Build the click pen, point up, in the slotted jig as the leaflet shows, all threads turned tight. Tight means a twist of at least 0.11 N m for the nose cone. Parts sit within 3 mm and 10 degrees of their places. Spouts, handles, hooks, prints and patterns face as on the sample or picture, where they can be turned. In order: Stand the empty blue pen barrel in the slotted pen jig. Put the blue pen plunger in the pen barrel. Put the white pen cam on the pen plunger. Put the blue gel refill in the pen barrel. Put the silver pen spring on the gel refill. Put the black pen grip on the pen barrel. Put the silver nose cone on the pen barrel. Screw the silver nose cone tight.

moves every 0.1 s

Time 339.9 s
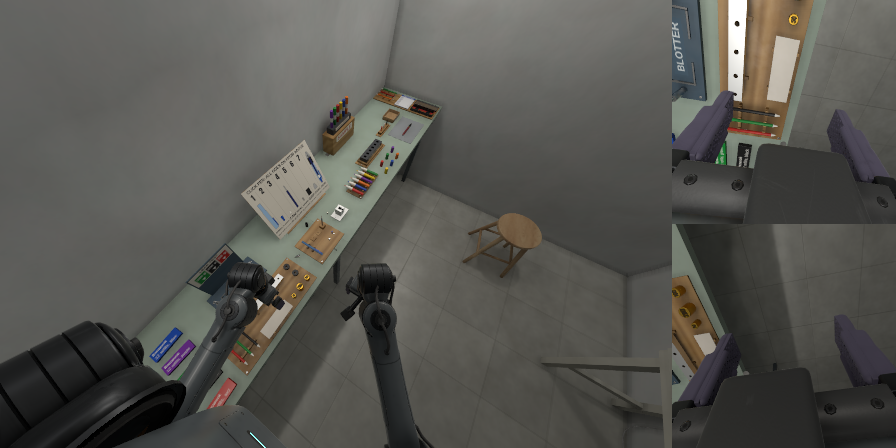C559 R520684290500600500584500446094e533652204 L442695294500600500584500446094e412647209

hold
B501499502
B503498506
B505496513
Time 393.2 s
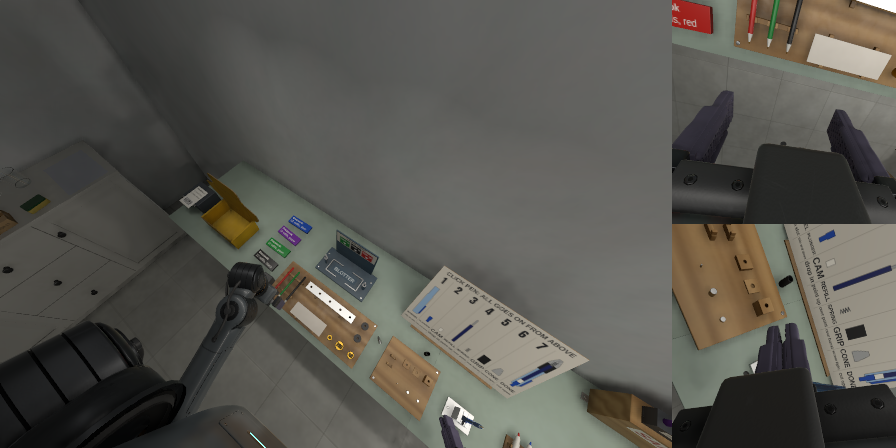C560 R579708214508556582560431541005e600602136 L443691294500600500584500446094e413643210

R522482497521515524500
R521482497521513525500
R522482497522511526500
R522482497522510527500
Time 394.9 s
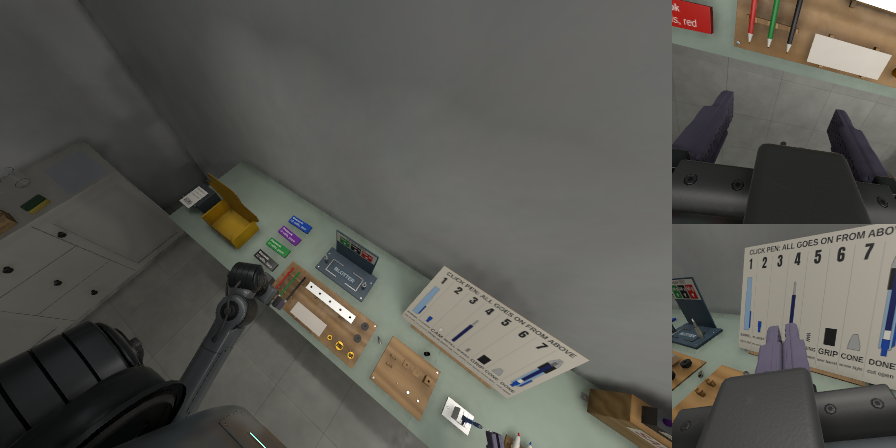C560 R600691210512500599599500488005e585617130 L443691294500600500584500446094e413643210

R499512501500500497500e487512500
R499512501e486511498
R499509500e490508499
R501508500e492507501
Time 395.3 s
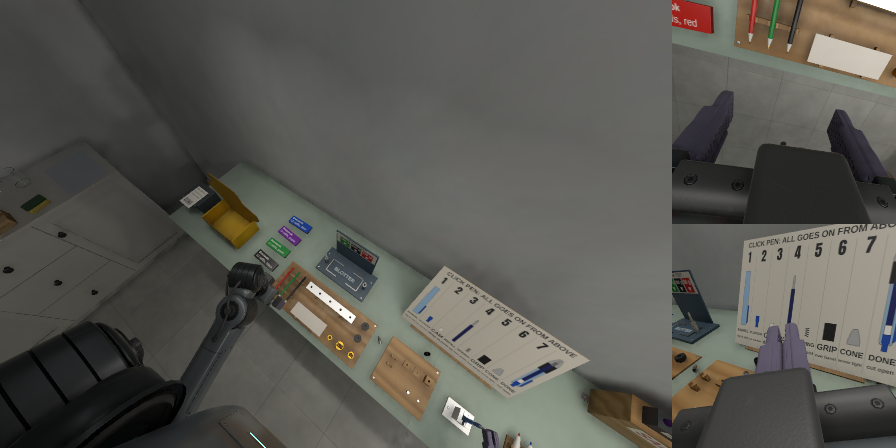C560 R600695211512499599599497488005e580622130 L443691294500600500584500446094e413643210

R500509500e491508501
R500510499
R500510499
R501508500
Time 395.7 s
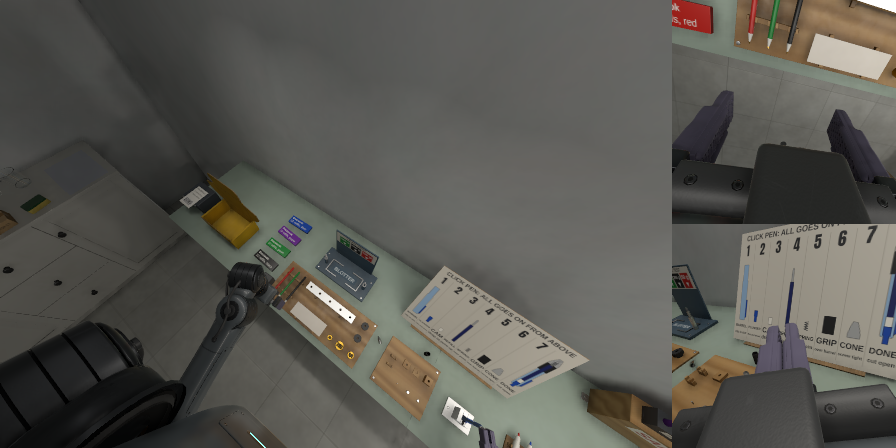C560 R600700210512499599599497488005e576626131 L443691294500600500584500446094e413643210

R500506500
R500504500
R500502500
R500501500
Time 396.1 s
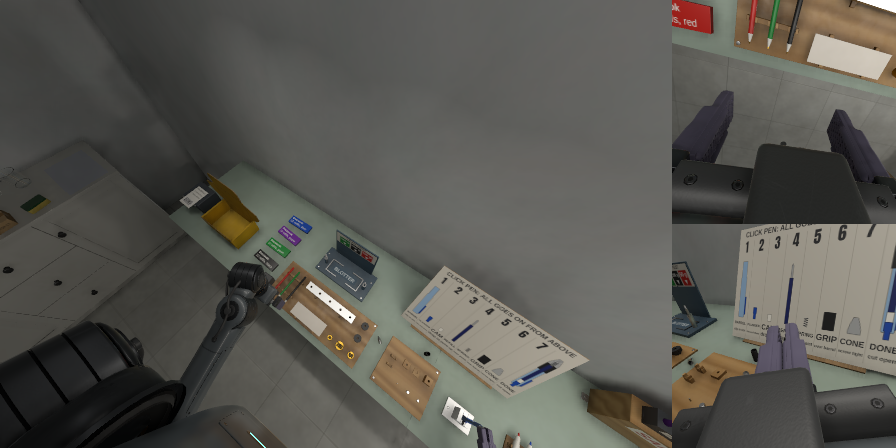C560 R600701210512499599599497488005e574628132 L443691294500600500584500446094e413643210

hold
hold
R500500500500500500511
hold
hold
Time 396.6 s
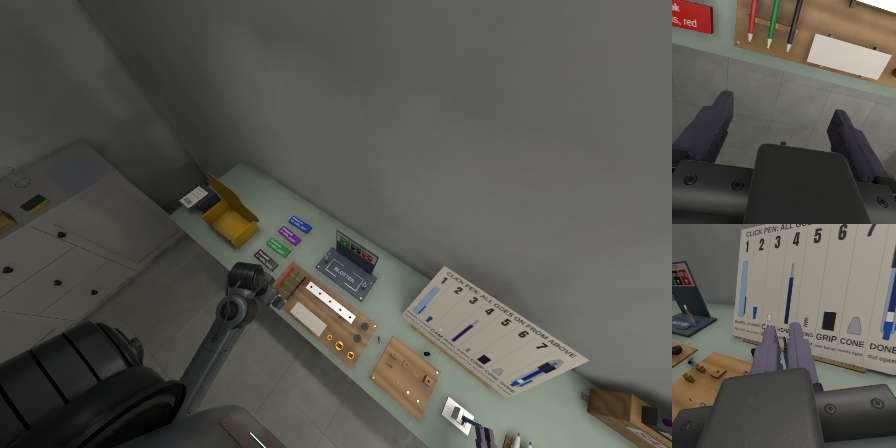C560 R600702210512499599599497488016e574628132 L443691294500600500584500446094e413643210

hold
hold
hold
R499500491
R497500483499500500500
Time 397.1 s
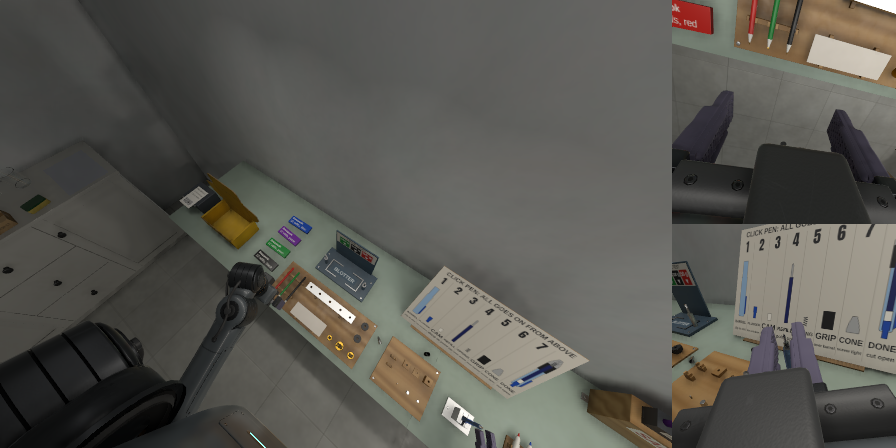C560 R600702208512500599599497488016e574628132 L443691294500600500584500446094e413643210

R491499485494501503500e508480483
R485497495488501506514e525463480
R480496509482501509500
R476497521478502511500
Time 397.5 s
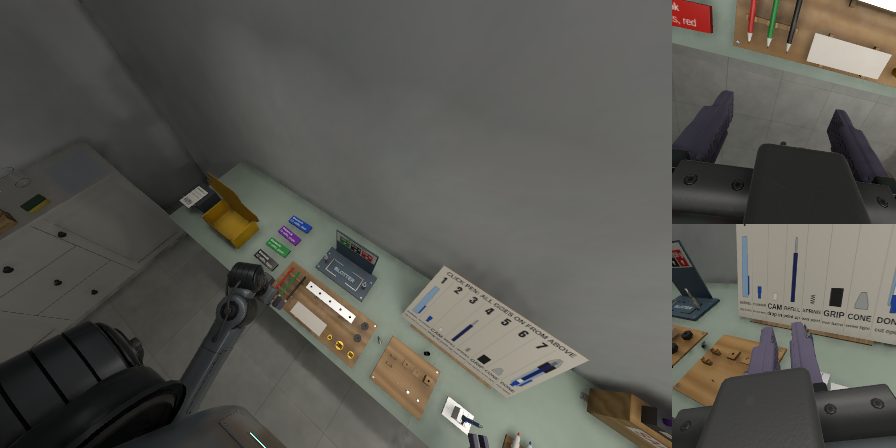C560 R593701208513522597599505486016e583614125 L443692294500600500584500446094e413643210

R477502527476502512500
R481507529475502512500
R488513531475503511500
R493518533476505511500
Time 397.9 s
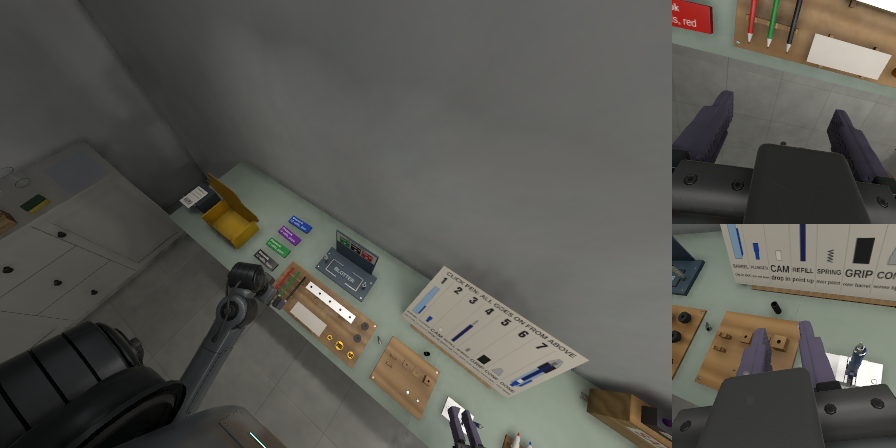C560 R586705221511557581596515477030e595601128 L443692294500600500584500446094e413643210

R496521533476506511500
R498522532475506510500
R499521531474506509500
R498521531474507509500
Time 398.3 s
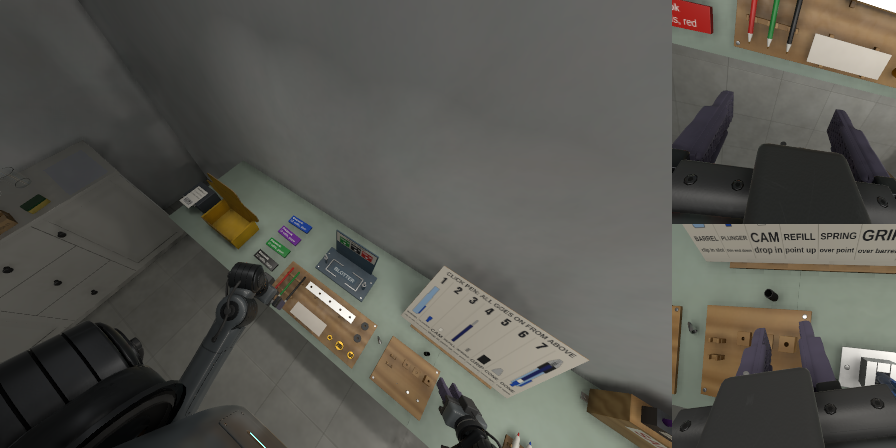C560 R584714235507584554591517462030e598608137 L443692294500600500584500446094e413643210

R498521531474507508500
R499521530475508507500
R499520530475509506500
R498519529475508505500
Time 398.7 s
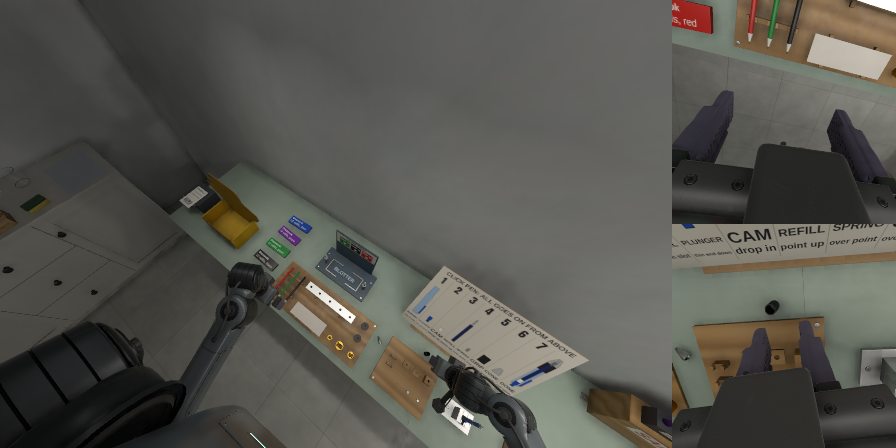C560 R584723249503598520584508446030e594625160 L443692294500600500584500446094e413643210

R497514524479506504500e486523574
R497510517484505503500
R498506507491503502500
R498503501
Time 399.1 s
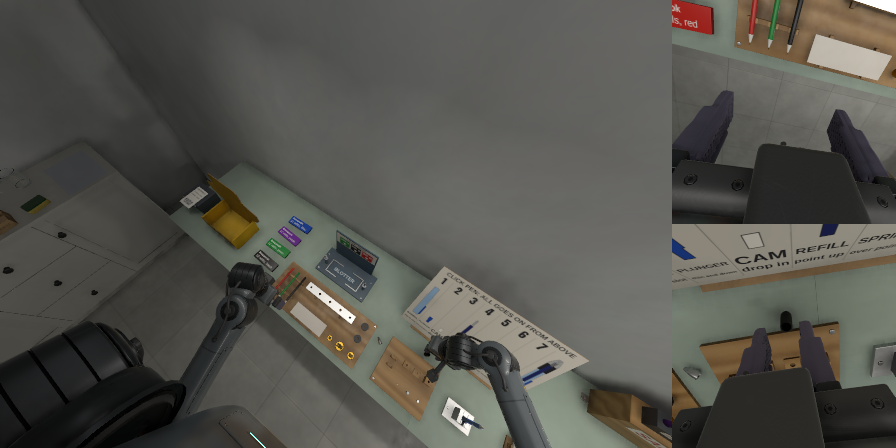C560 R584726255500600501580500440030e589632184 L443692295500600500584500446094e413643210

hold
hold
hold
hold
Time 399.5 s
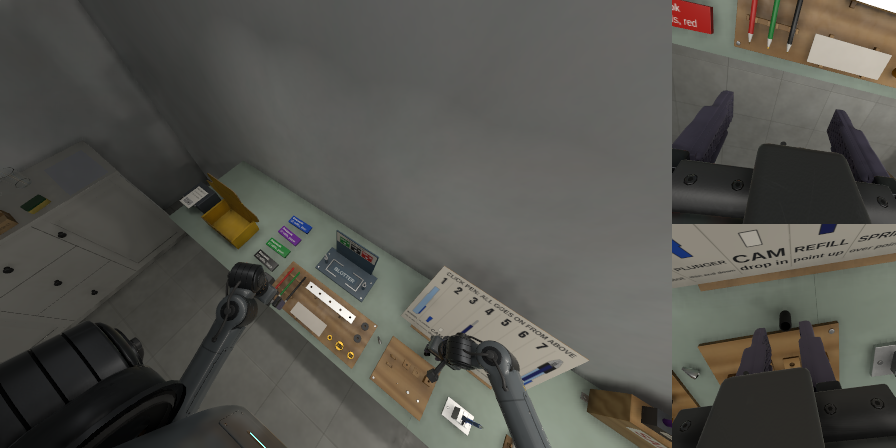C560 R584727255500600500580500440030e589632184 L443692294500600500584500446094e413643210

R500509500
R500518500
R499521499
R500518499
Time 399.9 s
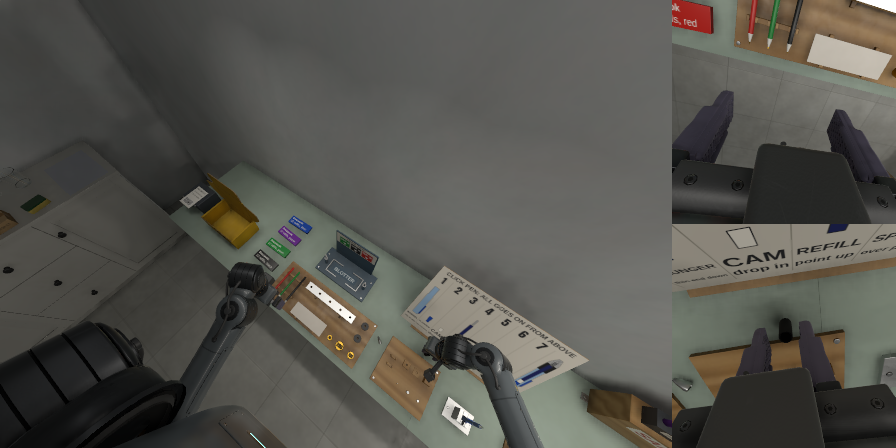C560 R583734255500600500580500440030e588634185 L443692294500600500584500446094e413643210

R500512500500500500500
R500507501
R500504501
hold
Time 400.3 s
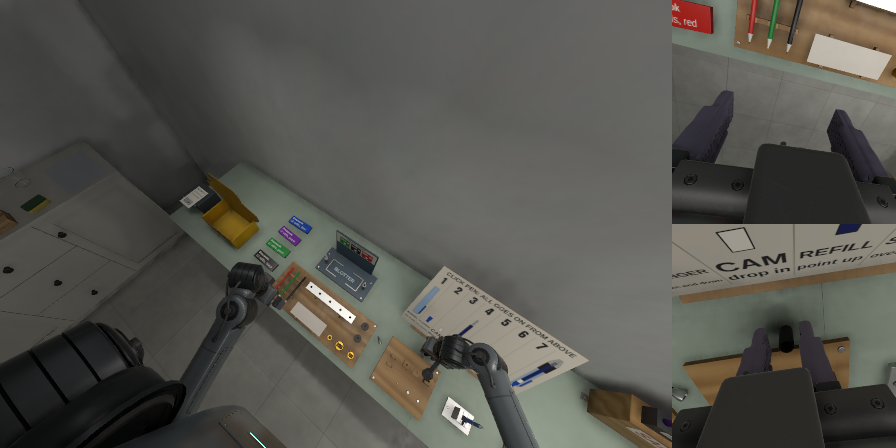C560 R583737255500600500580500440030e586634187 L443692294500600500584500446094e413643210

hold
R500500500500500500477
hold
hold
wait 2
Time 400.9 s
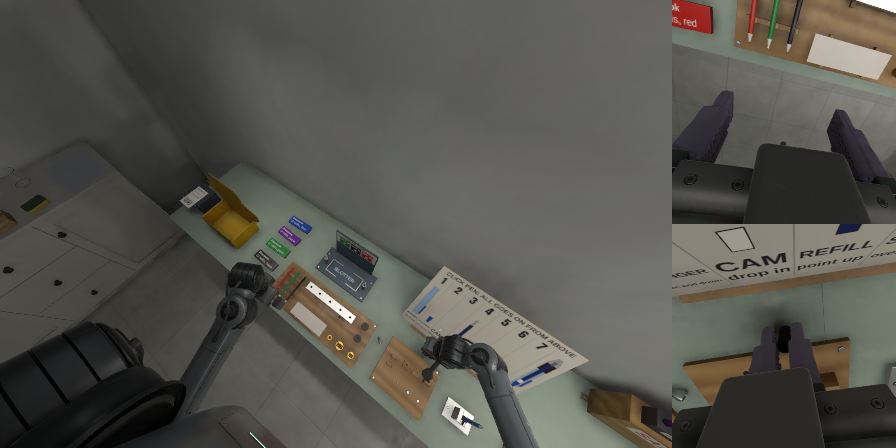C560 R583737255500600500580500440014e586634187 L443692294500600500584500446094e413643210

hold
hold
hold
R501491499
R502480496
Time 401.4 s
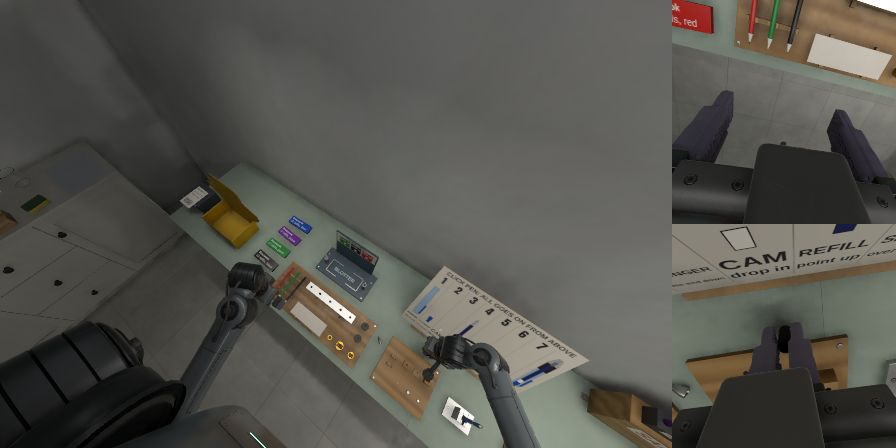C560 R583734255500600500580500440014e587634186 L443692294500600500584500446094e413643210

R506472487
R509467477
R512465469
R514464464
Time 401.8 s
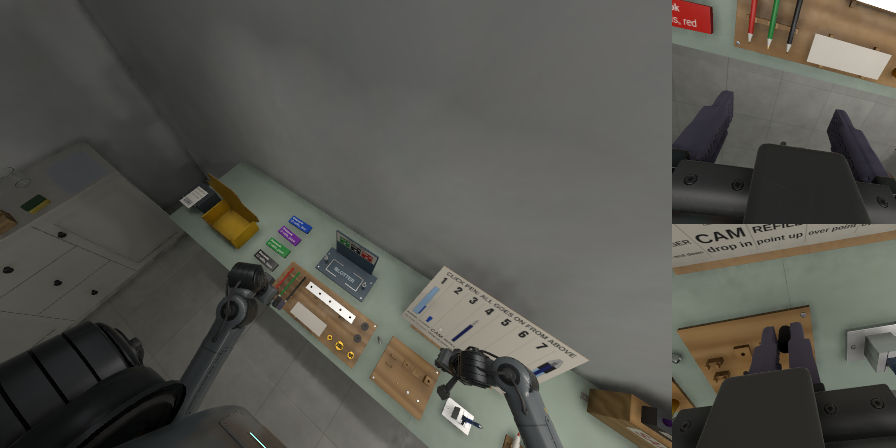C560 R588719244500600501580500440014e593629175 L443692294500600500584500446094e413643210

R514464462e521475466
R514464463e526464468
R515464462e528455470
R516466461e522454468
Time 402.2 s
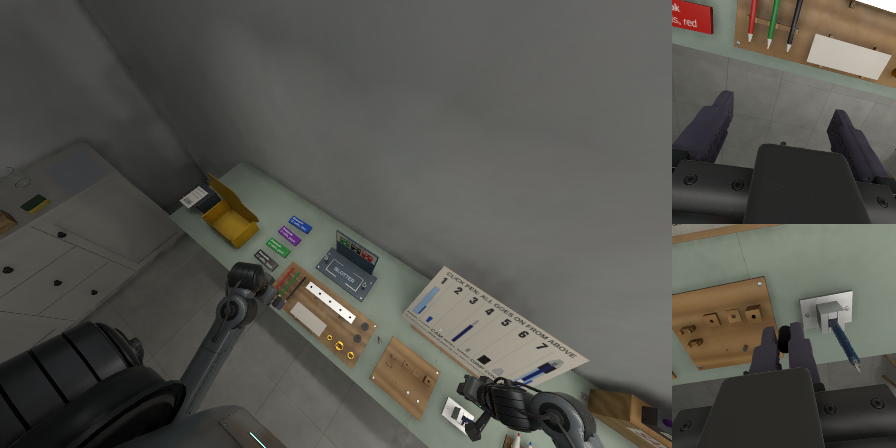C560 R594703228501600500580500440014e603614160 L443692294500600500584500446094e413643210

R515471461e514458467
R513476463
R511484471
R508490480
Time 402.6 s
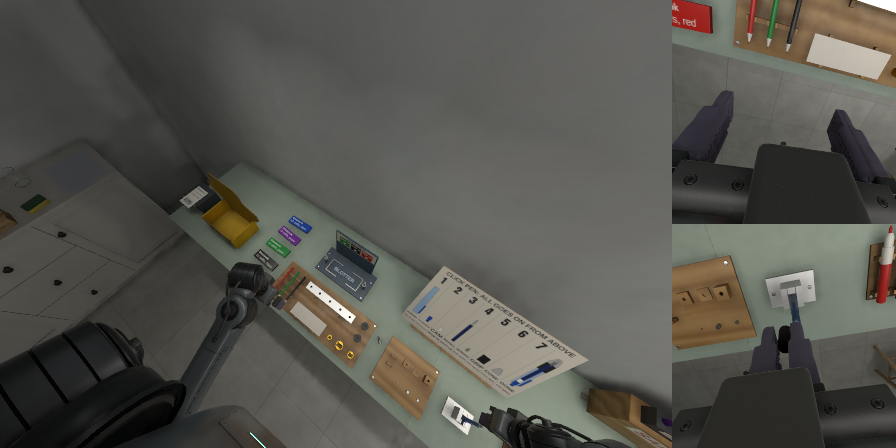C560 R600694214500600500580500440014e608598147 L443692294500600500584500446094e413643210

R504495489
R502497493
R502499497
R502500499
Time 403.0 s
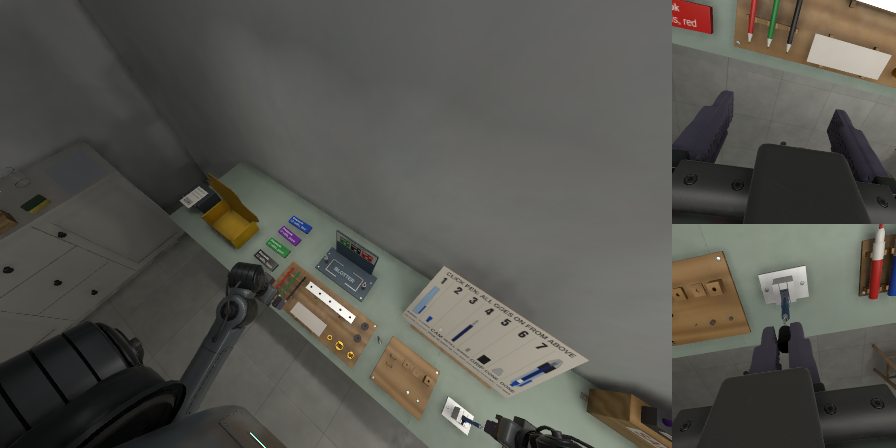C560 R601693211500600500580500440014e608593144 L443692294500600500584500446094e413643210

R501500499
hold
hold
hold
R500506500
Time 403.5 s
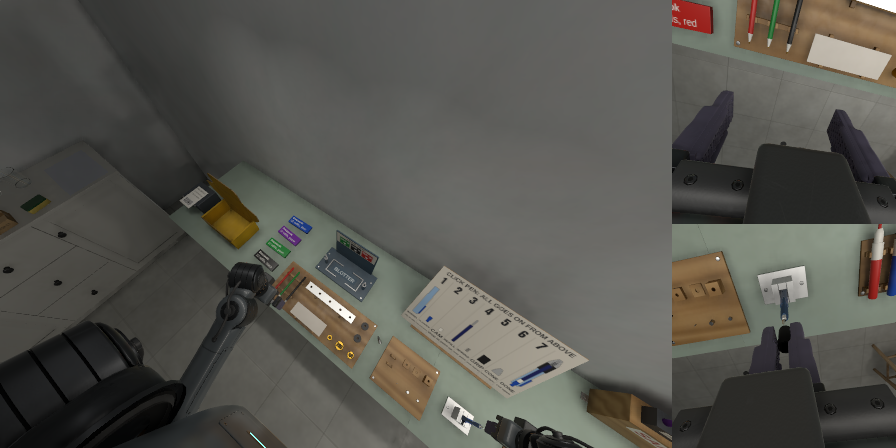C560 R601693211500600500580500440014e608593144 L443692294500600500584500446094e413643210

R499513500
R499516500500500501500
R499514500
R500511500
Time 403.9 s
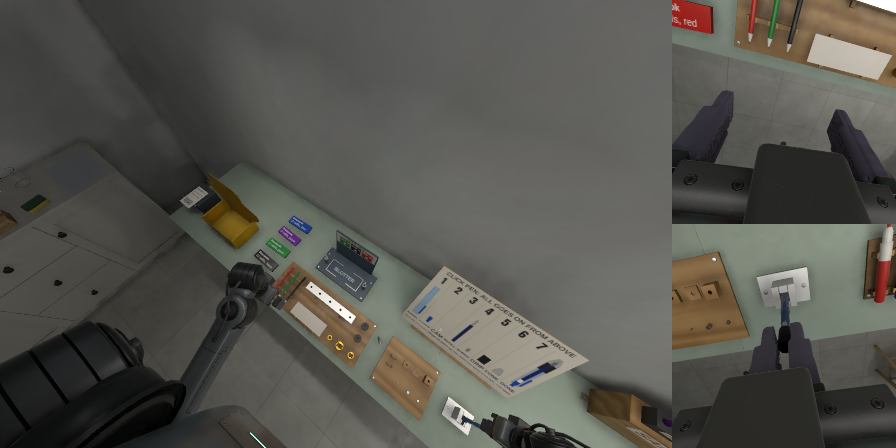C560 R601699211499600500580501440014e608597145 L443692294500600500584500446094e413643210

R500508500
R500507500
R499506499
hold
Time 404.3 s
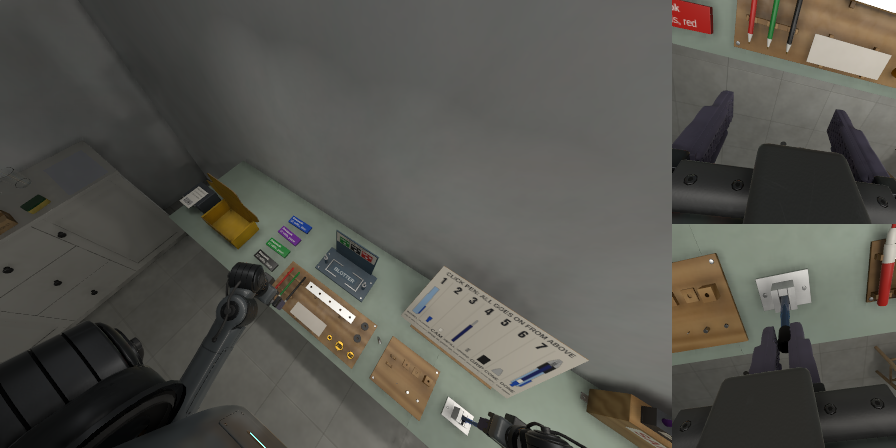C560 R601702211499600500580501440014e607598145 L443692294500600500584500446094e413643210

hold
R499503499
hold
R499504499
R499508499
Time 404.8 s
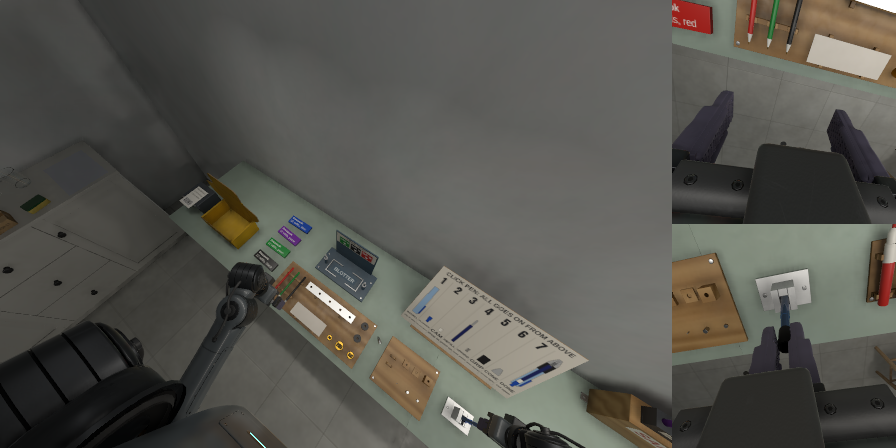C560 R601702211499600500580501440014e607598145 L443692294500600500584500446094e413643210

R499512499
R499514499
R498514499
R498515498
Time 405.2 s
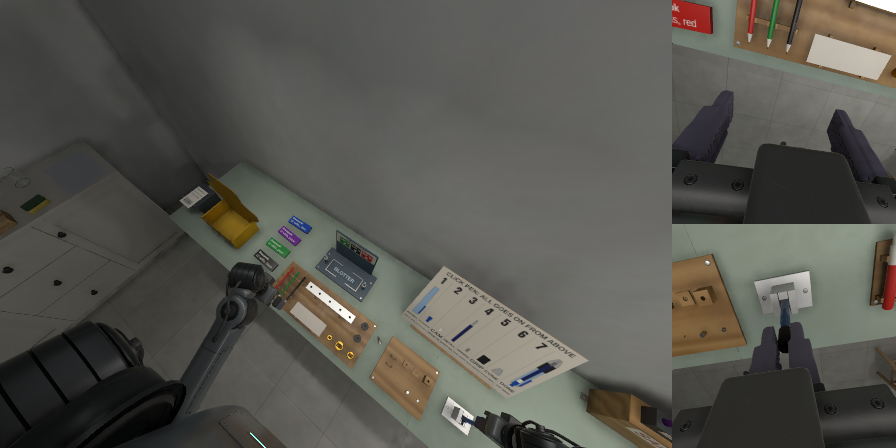C560 R601706211499600500580501440014e606601146 L443692294500600500584500446094e413643210

R499515498
R498513498
R498512498
hold
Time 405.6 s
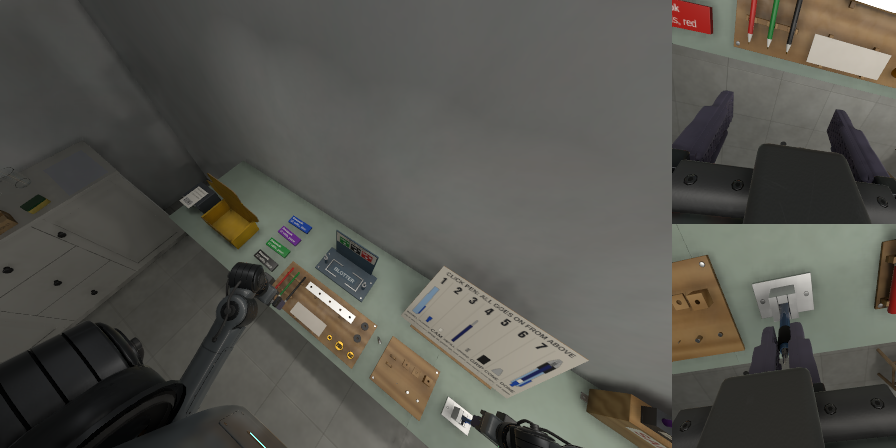C560 R601710211499600500580501440014e605603146 L443692294500600500584500446094e413643210

hold
hold
R499504499500500500512
R500501500
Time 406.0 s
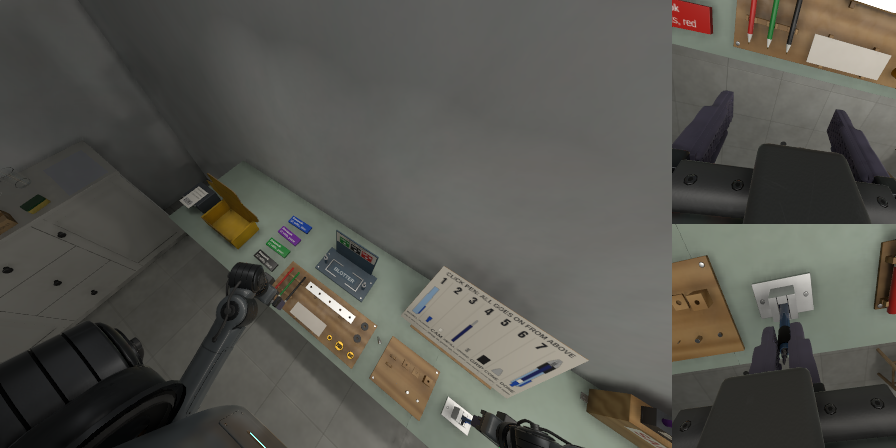C560 R601710211499600500580501440014e605603146 L443692294500600500584500446094e413643210

hold
hold
hold
hold
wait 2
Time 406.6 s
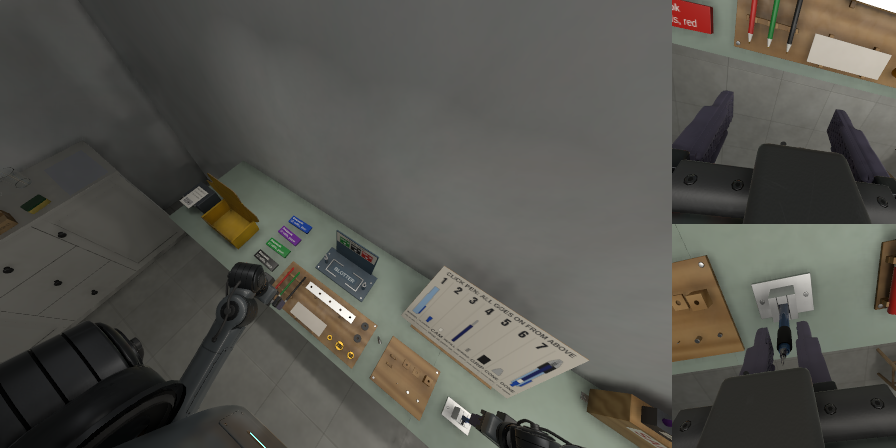C560 R601710211499600500580501440026e605603146 L443692294500600500584500446094e413643210

R500491500
R500482500
R500474500
R497473503500499500500
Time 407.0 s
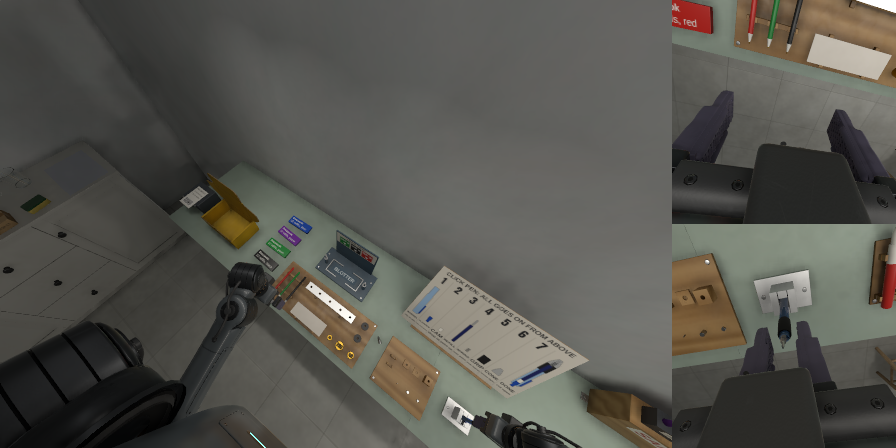C560 R601703211499600500580501440026e607599145 L443692294500600500584500446094e413643210

R487484512499495500500
R476499522499490500494
R468511529499488500500
R467517530498487500500
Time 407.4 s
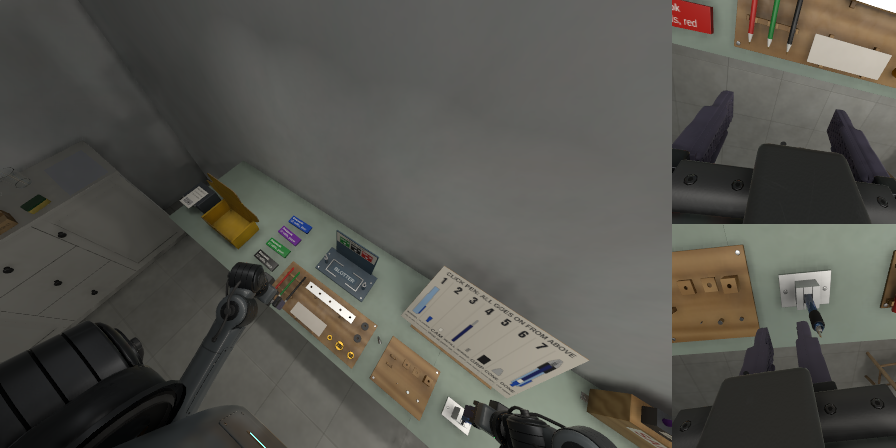C560 R592701219499600499587500450021e606606152 L443692294500600500584500446094e413643210

R466519531498486500500e493532538
R466518532499486500500e495524541
R467518531499486499500e495519544
R467518530498486500500e491518544
